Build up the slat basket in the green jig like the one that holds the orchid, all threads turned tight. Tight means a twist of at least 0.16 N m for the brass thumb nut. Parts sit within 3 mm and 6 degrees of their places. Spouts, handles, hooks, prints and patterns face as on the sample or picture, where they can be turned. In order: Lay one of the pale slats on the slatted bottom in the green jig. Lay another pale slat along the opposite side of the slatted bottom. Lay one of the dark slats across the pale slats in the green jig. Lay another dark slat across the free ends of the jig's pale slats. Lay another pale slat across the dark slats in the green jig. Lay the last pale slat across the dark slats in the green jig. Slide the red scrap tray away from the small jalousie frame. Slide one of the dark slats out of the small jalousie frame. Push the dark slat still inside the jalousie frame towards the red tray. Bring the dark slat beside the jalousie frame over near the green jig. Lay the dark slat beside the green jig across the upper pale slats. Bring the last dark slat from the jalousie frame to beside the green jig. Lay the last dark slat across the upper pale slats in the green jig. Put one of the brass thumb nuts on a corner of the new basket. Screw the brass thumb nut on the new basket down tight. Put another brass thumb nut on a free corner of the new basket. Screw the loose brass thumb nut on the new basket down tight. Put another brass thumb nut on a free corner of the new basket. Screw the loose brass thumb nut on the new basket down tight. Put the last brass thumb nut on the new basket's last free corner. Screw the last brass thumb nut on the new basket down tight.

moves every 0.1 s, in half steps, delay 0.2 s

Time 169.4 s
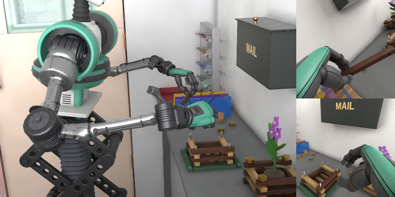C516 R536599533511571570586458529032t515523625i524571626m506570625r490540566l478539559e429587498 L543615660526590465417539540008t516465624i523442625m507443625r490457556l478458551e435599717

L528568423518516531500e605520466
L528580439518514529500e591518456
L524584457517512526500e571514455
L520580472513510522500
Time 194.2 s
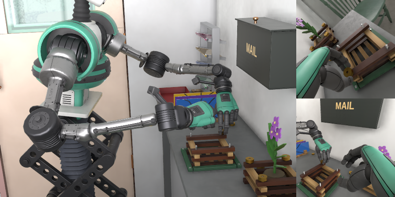C516 R536599533511571570586458529032t515523625i524571626m506570625r490540566l478539559e429587498 L564629593500600501488499599021t515471624i524434625m507436625r491459558l478459552e504584677

L498500498500402500500
L498498498500400500500
L500500500500400498500t500502500m500499500r500500502l500500502
L500500500500400498500r500501504
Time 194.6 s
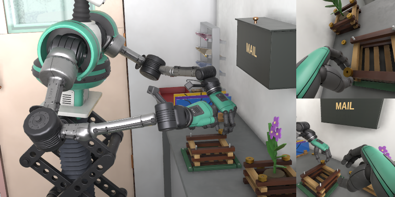C516 R536599533511571570586458529032t515523625i524571626m506570625r490540566l478539559e429587498 L564629593499600501429499570026t515473624i524432625m507432625r491459558l478459553e500589680

L500500498502398500500l501503503
L500498498502398500500t500499500i500501500m500501500r499500506l501502506
L498498498502408500500t500496500i500504500m500505500e499496417
L496500499502420500500e506484428
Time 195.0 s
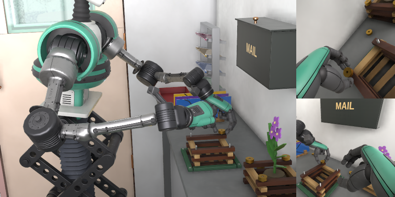C516 R536599533511571570586458529032t515523625i524571626m506570625r490540566l478539559e429587498 L564629593499600500400499504028t515474624i524432625m507432625r491460562l479461555e498593666

L498500502502448500500t500496500i500504500m500505500r500500501
Lt500496500i500504500m499500500
L498500502502496500500t500501500i500504500
L498500500t500499500i499500500m500502499
